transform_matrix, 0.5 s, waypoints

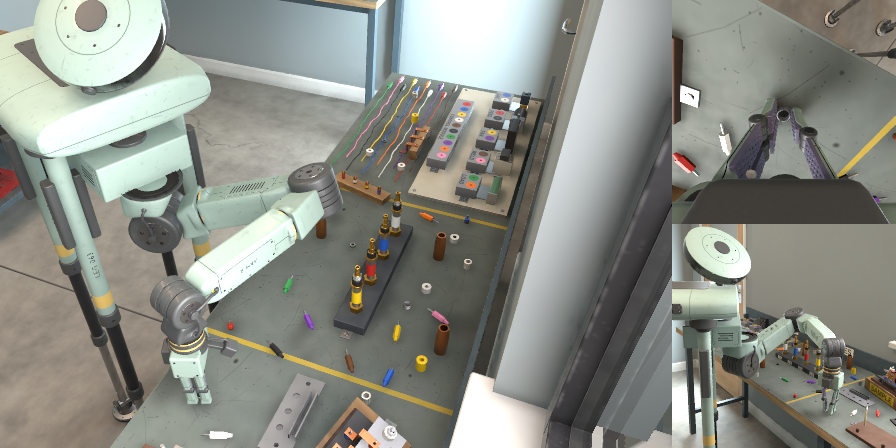R 556 -129 872, 0 0 -100, -76 65 0, 17. Base. Camera 1235 -385 1854, -57 51 -64, 66 75 0
matrix: -0.653 -0.758 0.000 0.556 -0.758 0.653 -0.001 -0.129 0.001 -0.001 -1.000 0.872; gripper: 0.017
base: 0.000 0.000 0.000

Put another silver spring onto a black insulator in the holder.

matrix: -0.653 -0.757 0.000 0.556 -0.757 0.653 -0.001 -0.117 0.001 -0.001 -1.000 0.920; gripper: 0.012
